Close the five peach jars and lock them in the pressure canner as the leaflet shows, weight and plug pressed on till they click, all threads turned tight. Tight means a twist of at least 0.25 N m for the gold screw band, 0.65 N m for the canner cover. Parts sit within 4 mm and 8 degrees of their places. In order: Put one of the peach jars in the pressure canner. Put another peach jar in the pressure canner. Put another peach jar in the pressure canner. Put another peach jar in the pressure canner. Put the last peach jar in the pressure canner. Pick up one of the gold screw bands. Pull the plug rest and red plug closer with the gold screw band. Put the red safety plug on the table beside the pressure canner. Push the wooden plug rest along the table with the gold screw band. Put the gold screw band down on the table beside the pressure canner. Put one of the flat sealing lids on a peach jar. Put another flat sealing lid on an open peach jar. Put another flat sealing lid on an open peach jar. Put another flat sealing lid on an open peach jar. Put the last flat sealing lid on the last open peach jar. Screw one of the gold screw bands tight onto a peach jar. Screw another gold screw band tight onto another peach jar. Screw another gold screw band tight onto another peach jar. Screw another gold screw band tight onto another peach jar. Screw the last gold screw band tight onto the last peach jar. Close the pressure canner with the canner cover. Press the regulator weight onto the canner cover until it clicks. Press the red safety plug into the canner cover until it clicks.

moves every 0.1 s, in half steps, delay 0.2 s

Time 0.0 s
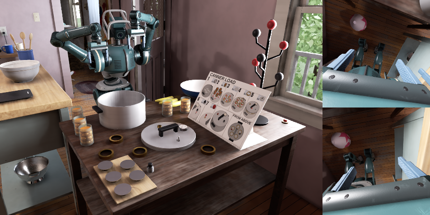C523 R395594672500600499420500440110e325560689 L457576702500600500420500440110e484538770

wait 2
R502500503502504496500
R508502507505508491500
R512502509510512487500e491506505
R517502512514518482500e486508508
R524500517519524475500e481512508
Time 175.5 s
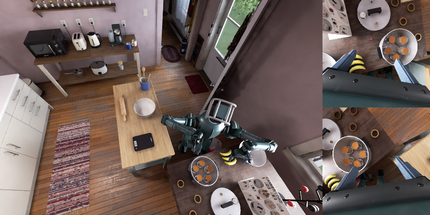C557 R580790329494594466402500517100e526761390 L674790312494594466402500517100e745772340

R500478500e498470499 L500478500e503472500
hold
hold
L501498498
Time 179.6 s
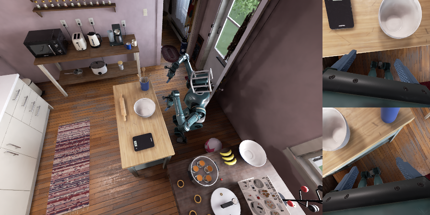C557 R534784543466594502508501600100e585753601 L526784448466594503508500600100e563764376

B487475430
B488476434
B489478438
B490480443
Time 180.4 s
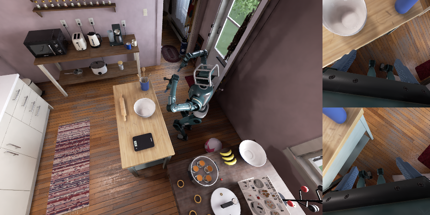C557 R574784589469594515544500590100e645753625 L532784504469594515544500590100e539764425

B495488467
B495490472
B496492478
B497494483
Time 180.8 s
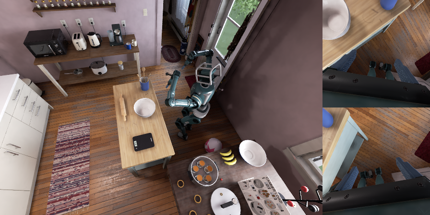C557 R589784599471594518554500584100e665753627 L537784519471594518554500584100e536764441

B498496489
hold
hold
hold
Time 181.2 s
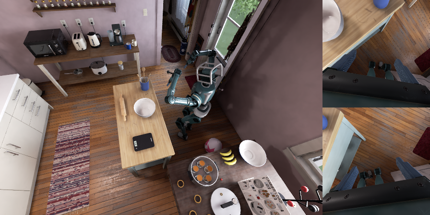C557 R595784603472594519557500582100e674753627 L540784525472594520558500582100e535764449

hold
hold
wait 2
B501499500
hold
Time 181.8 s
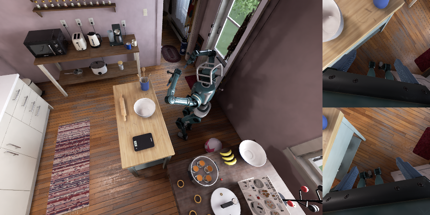C557 R595784603472594519557500582100e674753627 L540784525472594520558500582100e535764449

B502498501
B503497502
B504496502
B504496501
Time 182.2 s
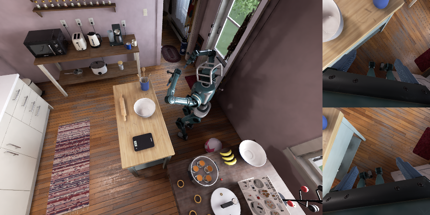C557 R595784603472594519557500582100e673753628 L540784526472594520558500582100e535764449

B505495502
B505495502
B506494502
B506494502
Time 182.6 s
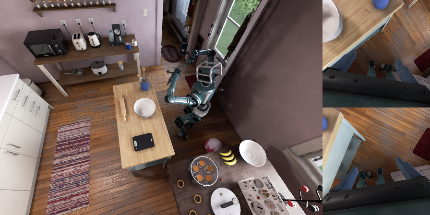C557 R594784606472594519557500582100e672753630 L539784528472594520557500582100e535764451

B507493503
B507493503
B507493503
B507493503
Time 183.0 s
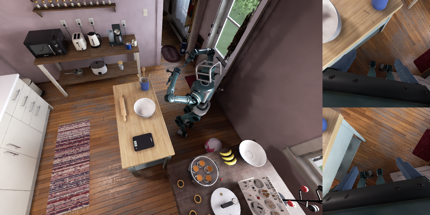C557 R592784609472594519556500583100e671753634 L539784531472594520556500583100e535764454

B508493503
B508492503
B508492503
B507492503
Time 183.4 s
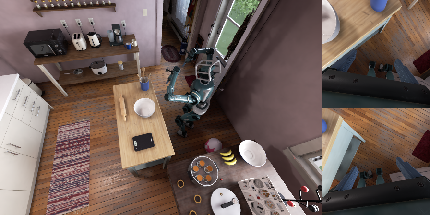C557 R591784613471594519556500583100e669753639 L538784534472594519556500583100e535764457

B507492503
B507493503
B508493503
B507493503
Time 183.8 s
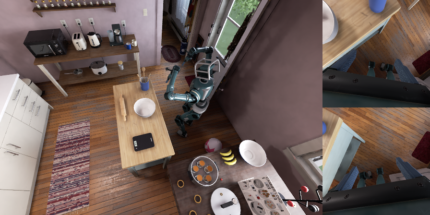C557 R589784617471594519555500584100e667753644 L537784538472594519555500584100e534764461

B507493503
B506494502
B506494502
B505495502
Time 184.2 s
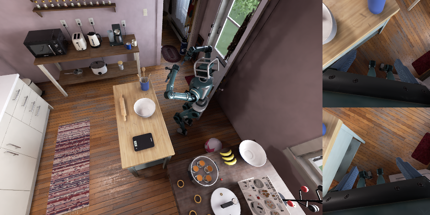C557 R587784621471594518554500584100e665753648 L536784541471594519554500584100e534764464

B505495502
B504496502
B504496502
B503497501
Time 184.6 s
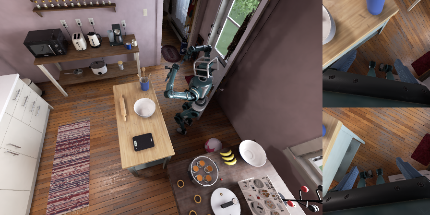C557 R586784624471594518554500584100e664753651 L535784543471594519554500584100e534764467

B502498501
B502498500
hold
hold
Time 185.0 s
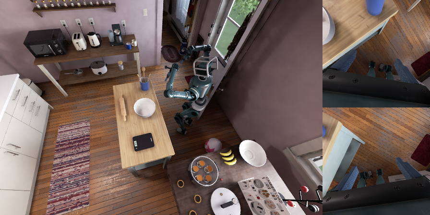C557 R585784625471594518553500585100e663753653 L534784545471594518553500585100e534764468

hold
hold
hold
hold
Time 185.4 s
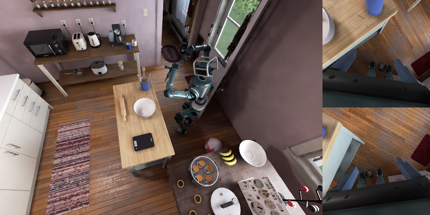C557 R585784626471594518553500585100e663753654 L534784545471594518553500585100e533764469

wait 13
R503508500492514490500
R507518497485528480500
R508528496476540471500
R509532494470550467500
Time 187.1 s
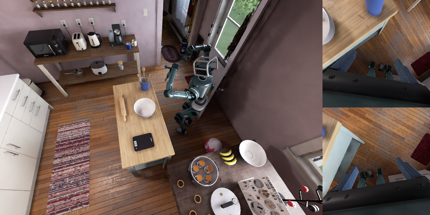C557 R586784626474595517556501583100e662753654 L534784545471594518553500585100e533764469

R509530491464552467500
R507528490464550472500e481510506
R504524491469542478500e493512507
R503516492476530486500
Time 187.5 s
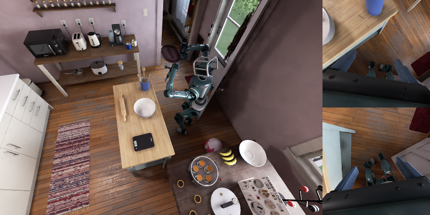C557 R587791624499600500581501559100e655753654 L534784545471594518553500585100e533764469

R501508496487516494500
hold
hold
hold
